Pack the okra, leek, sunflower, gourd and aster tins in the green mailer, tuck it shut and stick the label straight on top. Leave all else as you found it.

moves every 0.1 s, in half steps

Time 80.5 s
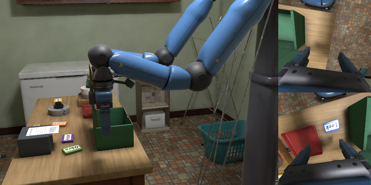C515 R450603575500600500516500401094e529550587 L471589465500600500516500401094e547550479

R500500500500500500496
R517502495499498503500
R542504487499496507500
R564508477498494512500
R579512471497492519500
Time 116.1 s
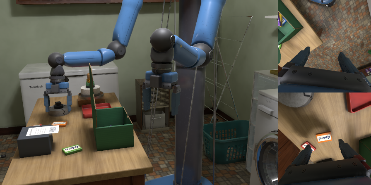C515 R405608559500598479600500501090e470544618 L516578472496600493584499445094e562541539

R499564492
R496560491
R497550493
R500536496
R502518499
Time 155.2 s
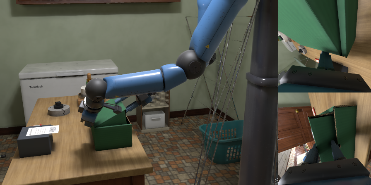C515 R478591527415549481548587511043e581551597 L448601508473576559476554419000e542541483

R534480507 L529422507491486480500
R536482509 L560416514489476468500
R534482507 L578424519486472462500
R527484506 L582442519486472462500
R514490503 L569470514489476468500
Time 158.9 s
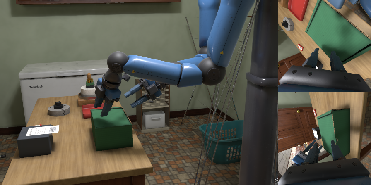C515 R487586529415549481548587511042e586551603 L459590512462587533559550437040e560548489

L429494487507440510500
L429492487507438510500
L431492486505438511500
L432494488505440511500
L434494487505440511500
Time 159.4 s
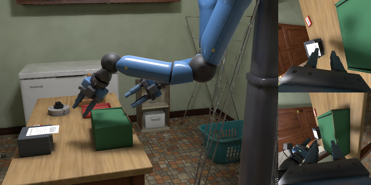C515 R487586529415549481548587511042e586551603 L439588508442581509579559481040e553545492

L439492485504444509500
L447492488506450508500
L459494491503462507500
L473496494502474506500
L488498497501486502500
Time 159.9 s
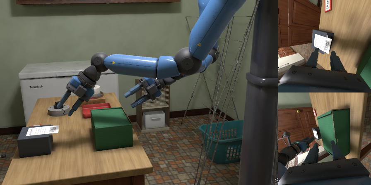C515 R487586529415549481548587511042e586551603 L426587505437576487575565516040e541540497

hold
L502500499500500500500
L502500499
hold
hold
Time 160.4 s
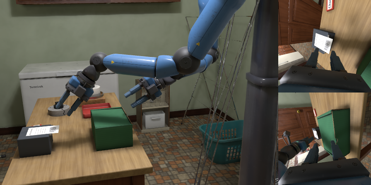C515 R487586529415549481548587511042e586551603 L426587505437576485574565518040e541540497

L495520498
L490540498
L488544497500502500500
L485538495
L485530495
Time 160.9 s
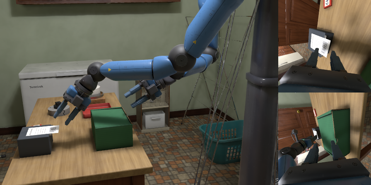C515 R487586529415549481548587511042e586551603 L422597504437576486575564517040e537537497

L486524497
L483522496
L483522496
L483520496
L485518495
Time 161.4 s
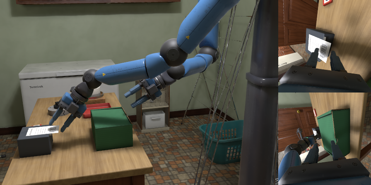C515 R487586529415549481548587511042e586551603 L418603503437576486575564517040e530532498

L490512498
hold
hold
L503498501500500500480
hold
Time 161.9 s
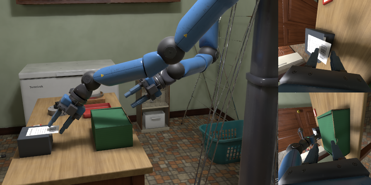C515 R487586529415549481548587511042e586551603 L417604503437576486575564517040e527531498

L500498500
hold
hold
hold
L500498500500500500480
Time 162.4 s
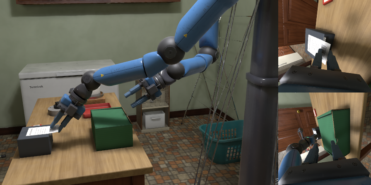C515 R487586529415549481548587511042e586551603 L417604503437577486575564517020e527531498

L496492500
L486482497
L488496497
L492502497
L492502497
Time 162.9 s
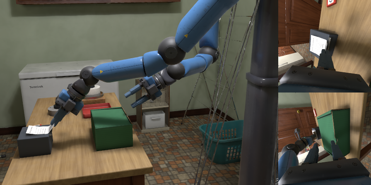C515 R487586529415549481548587511042e586551603 L415599503437576486574565517000e528531498

hold
hold
hold
hold
R492502506494508492460 L496490500
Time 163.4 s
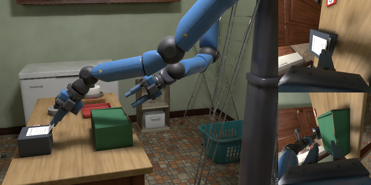C515 R487586529415550482549587510042e586551603 L415599503437577486575564517000e527530498

R484502513488516481460 L496476500
R477502518482524473460 L496466500
R475504524479532466500 L497460499
R472502527477536460500 L502448499
R472502527474538459473 L504434500501502502500
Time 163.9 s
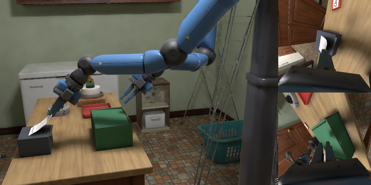C515 R480587535430571491571567477005e580551596 L415587502437577486575564517000e530533497

R474502526474538459500 L510424502502510504500
R474502526474538459500 L518418506502518506500
R473500524474536459500 L530404509506528508500
R473500524476536458500 L542388513510538513500
R475498524476538458500 L550382516511546515500
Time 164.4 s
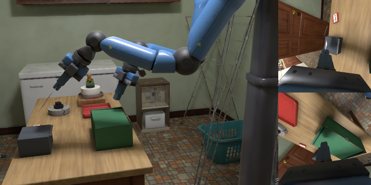C515 R474588541457590491576530442000e566550587 L422564505431572504572569505000e540539493

R476498521473538457500 L555386518509550516500
R474498520474538459500 L561406520510554518500
R473496522474538459500 L568430521512560519500
R474496520474536459500 L570464522514562518500
R474496520474536459500 L574498521513562521500
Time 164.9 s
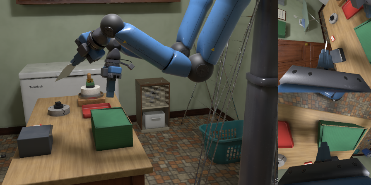C515 R466587548493596474548481415000e547544585 L441542511435556552552582476000e549544486

R475494517477534462500 L576536520513564521500
R478494516479530466500 L576568520514562518500
R483496511483524475500 L568592517513554516500
R486496508489516483500 L562606513511546515500
R493498503494508492500 L557610511508542514500
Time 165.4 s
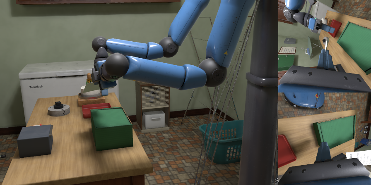C515 R460586551509591459520458412000e534539588 L460564515463540584521592466000e560548483

R498498501 L551604509507540512500
L541580504507532510500
R502500499502500499500 L529554503503520507500
L516530502502510504500
R500500500500500500500 L505508502500504500500
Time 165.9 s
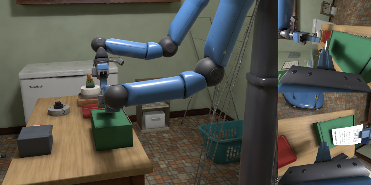C515 R461586551510591459520458411000e534538588 L468581516479533592508594468000e557547481

hold
R501498502
hold
hold
hold
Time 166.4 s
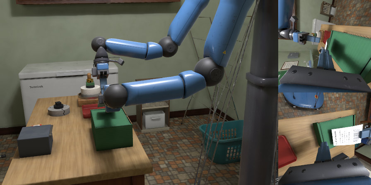C515 R461586551510591459520458411000e534538588 L468580517479534592508594467000e557547481

L504518494
R500502496 L508536488500498500500
R506512478 L507538486
R514520455 L507534486
R518528440500498500500 L505530487
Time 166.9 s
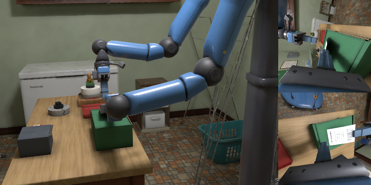C515 R462588546510591459520458411000e535538586 L470588514478534592508594468000e557547480

R518532436 L504530490
R513528449 L502528490
R508524468 L502524490
R506522482 L502514495
R502522490 L500504500
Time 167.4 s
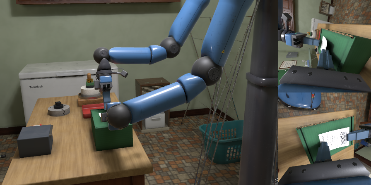C515 R465596534510591459520458412000e536538582 L471595511478533592508594468000e554546479

R502520495
R502518495
R501512497
hold
hold
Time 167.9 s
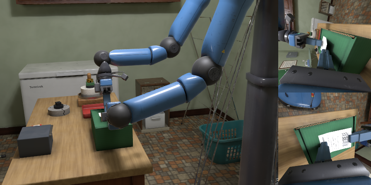C515 R465599533510591459521458412000e535538581 L470595512478534592508594467000e554546479

L502500499500500500513
hold
R502506499500500500500 L499500498
hold
hold
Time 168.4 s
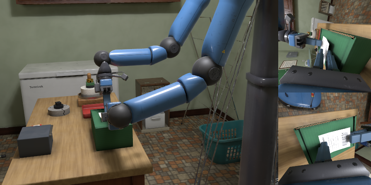C515 R465599533510591459521458412000e535538581 L471595512478534591508594467014e555546479

hold
L502500490
L506500478
L506500469
L507500466
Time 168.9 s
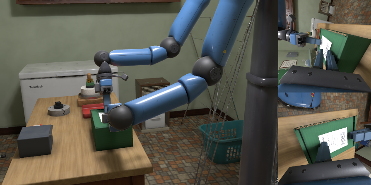C515 R465599533510591459521458412000e535538581 L472595506478534592508594467014e555546478

L511500459
L513500444
L512504441
L512512447
L509526464
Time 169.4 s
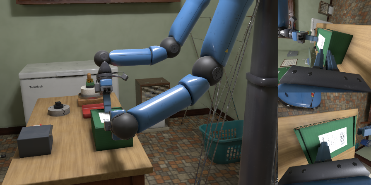C515 R465599533510591459521458412000e535538581 L475597492478534592508594467014e553544472

L503540486
L497538503497500499500
L495526513
R502504490 L497514512
R507504475
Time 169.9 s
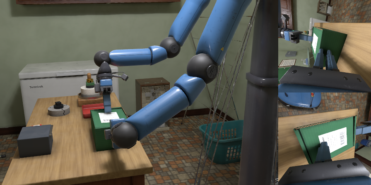C515 R465599533510591459521458412000e535538581 L475604494478535591508594466014e549542470

R509506466
R511506459
R512506456
R513506458
R511506459
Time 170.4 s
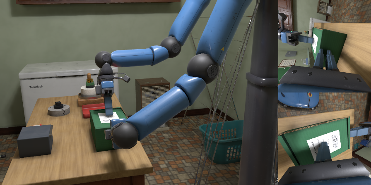C515 R468599523509591460521458411000e535537577 L475604493478535591508594466013e549542470

R510506457
R510506457
R513506458
R511506459
R511506459
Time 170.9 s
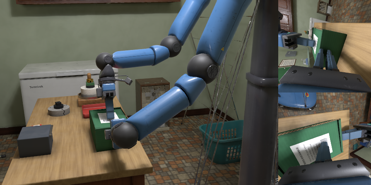C515 R470599512509591460520458411000e535536573 L475604493478535591508594466013e549542470

R508506468
R505506481
hold
hold
hold
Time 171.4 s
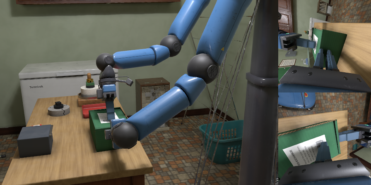C515 R471599509510591459521458411000e535535571 L475604493478535591508594466013e549542470

R503480501 L506488484500500500540
R504456509499500498540 L521470467500500500540
R505446537500500500540 L540446461500500500540
R510446565498498501540 L557426465500500500540
R519446590500500500540 L561418470500500500540
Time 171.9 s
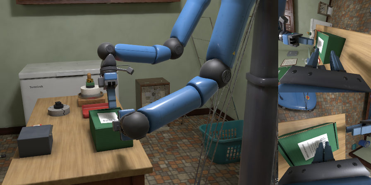C515 R473587519510591459521458412015e539539576 L485591484478535591508594466045e560547473

R519448607500500500540 L558424473502502499533
R518452610500500500540 L545442479
R516456600499500498534 L530460483
R510466576 L513478490
R507476553
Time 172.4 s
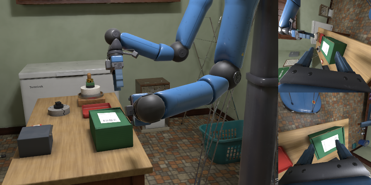C515 R477576544510590458520457412070e546544587 L494579480478535591509594467071e569549476

R505486528 L499500498500500500500
hold
hold
hold
hold
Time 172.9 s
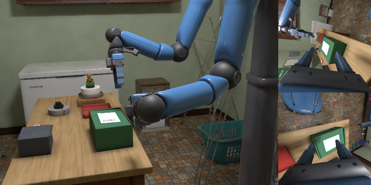C515 R478575546510590458521457412070e546544588 L493579480478535591509594466071e568549476

hold
hold
hold
hold
hold
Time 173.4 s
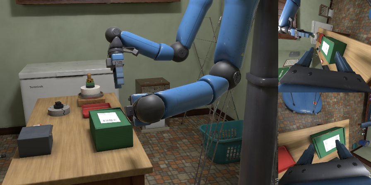C515 R478575546510590459521457412070e546544588 L493579480478535591509594466071e568549476

done
